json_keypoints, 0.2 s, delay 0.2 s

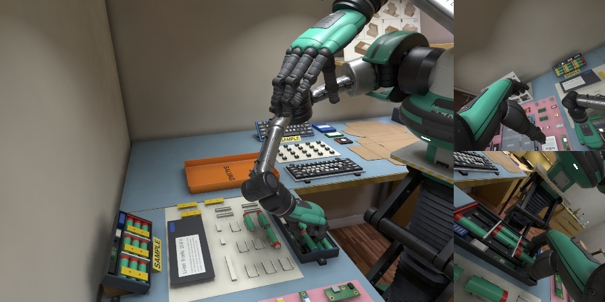R 416 -75 33, -15 7 -99, -96 22 16, 13, tips 15 32 124, 24 61 125, 6 60 125, -10 43 56, -22 42 51. L 519 -9 408, 0 0 -100, -100 0 0, 96, tips 15 12 123, 21 -106 124, 4 -106 125, -13 -107 122, -28 -104 102. Base. Camera 833 347 531, -39 -82 -41, -90 44 -3
{"right": {"points": [433.8, -83.2, 151.3, 432.3, -78.7, 30.2, 400.3, -71.3, 35.5], "thumb": [15.3, 32.3, 124.3], "index": [24.2, 61.0, 125.3], "middle": [6.2, 60.4, 124.8], "ring": [-10.2, 43.0, 55.8], "little": [-21.8, 41.6, 51.2]}, "left": {"points": [518.9, -9.4, 528.4, 460.9, -9.3, 408.4, 576.9, -9.4, 408.4], "thumb": [15.0, 12.0, 123.1], "index": [21.1, -105.7, 124.2], "middle": [4.0, -106.2, 125.3], "ring": [-12.6, -106.9, 121.5], "little": [-28.1, -104.4, 102.2]}, "base": [0.0, 0.0, 0.000]}

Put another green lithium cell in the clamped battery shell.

{"right": {"points": [433.8, -84.6, 167.1, 434.6, -80.6, 45.7, 398.2, -71.3, 51.7], "thumb": [15.3, 29.3, 124.6], "index": [24.0, 62.7, 125.4], "middle": [6.3, 62.7, 125.1], "ring": [-10.5, 42.6, 56.1], "little": [-21.4, 41.5, 51.3]}, "left": {"points": [518.8, -9.4, 528.2, 460.8, -9.3, 408.2, 576.8, -9.4, 408.2]}, "base": [0.1, -0.1, 0.000]}
